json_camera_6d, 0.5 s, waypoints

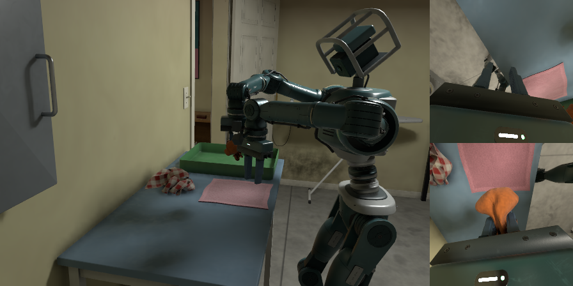R 74 26 1309, -2 97 24, 100 3 -4, 18. L 115 104 1105, -3 97 25, -57 -22 79, 36. Base. Camera 561, 2 -97 -25
{"right": {"position": [0.074, 0.026, 1.309], "rotation": [0.043, -0.243, 0.969, 0.999, 0.028, -0.038], "gripper": 0.018}, "left": {"position": [0.115, 0.104, 1.105], "rotation": [-0.820, 0.119, -0.560, -0.572, -0.220, 0.790], "gripper": 0.036}, "base": [0.000, 0.000, 0.000]}

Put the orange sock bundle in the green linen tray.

{"right": {"position": [0.074, 0.026, 1.309], "rotation": [0.038, -0.243, 0.969, 0.999, 0.026, -0.032], "gripper": 0.009}, "left": {"position": [0.115, 0.104, 1.105], "rotation": [-0.820, 0.119, -0.560, -0.572, -0.219, 0.790], "gripper": 0.036}, "base": [-0.003, -0.022, 0.008]}
